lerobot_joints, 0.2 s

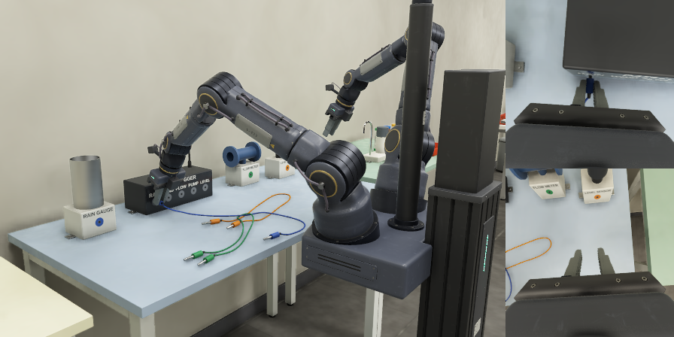R joints 32 7 7 102 -8 37 -26, 465 -420 979, 47 0 -88, 0 -100 0, 30. L joints 3 59 5 66 -42 33 25, 708 201 809, 46 -1 -89, 0 -100 0, 13. Torso joints 456. Base. Camera -489 1117 1259, 64 -73 -23, -76 -66 -1
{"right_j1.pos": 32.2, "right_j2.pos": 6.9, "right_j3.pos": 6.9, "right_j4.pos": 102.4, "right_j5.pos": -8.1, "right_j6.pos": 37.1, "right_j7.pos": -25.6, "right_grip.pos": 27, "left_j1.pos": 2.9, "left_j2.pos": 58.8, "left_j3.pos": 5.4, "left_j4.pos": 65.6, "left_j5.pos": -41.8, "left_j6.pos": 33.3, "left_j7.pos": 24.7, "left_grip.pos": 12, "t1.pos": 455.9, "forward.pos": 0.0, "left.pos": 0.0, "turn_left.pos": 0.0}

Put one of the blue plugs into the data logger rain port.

{"right_j1.pos": 32.2, "right_j2.pos": 7.0, "right_j3.pos": 6.9, "right_j4.pos": 102.3, "right_j5.pos": -8.2, "right_j6.pos": 37.2, "right_j7.pos": -25.5, "right_grip.pos": 27, "left_j1.pos": 3.0, "left_j2.pos": 60.4, "left_j3.pos": 5.8, "left_j4.pos": 62.3, "left_j5.pos": -41.9, "left_j6.pos": 32.4, "left_j7.pos": 23.9, "left_grip.pos": 0, "t1.pos": 455.9, "forward.pos": 0.1, "left.pos": 0.0, "turn_left.pos": 0.0}
